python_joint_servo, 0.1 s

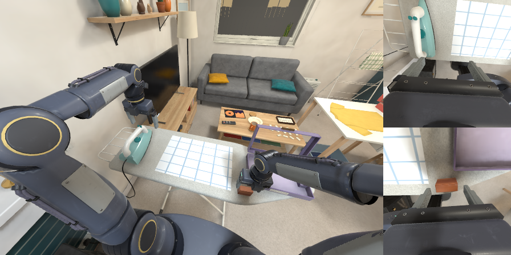R joints -15 18 -3 126 -28 44 29, 344 -166 949, 0 0 -100, 8 -100 0, 82. L joints 4 8 -2 83 -20 87 -5, 419 349 1158, 0 0 -100, 0 -100 0, 110. Torso joints 535. Base. Camera 51 22 1553, 70 19 -69, 26 -96 0
right.servo_j([-0.258, 0.314, -0.046, 2.197, -0.484, 0.764, 0.510])
right.gripper.move(0.082)
left.servo_j([0.077, 0.141, -0.030, 1.449, -0.344, 1.517, -0.095])
left.gripper.move(0.110)
torso.move(0.535)
base.move(0.000, 0.000, 0.000)

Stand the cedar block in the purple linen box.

right.servo_j([-0.252, 0.365, -0.064, 2.214, -0.516, 0.693, 0.534])
right.gripper.move(0.078)
left.servo_j([0.078, 0.140, -0.031, 1.451, -0.344, 1.515, -0.095])
base.move(0.000, 0.000, 0.001)
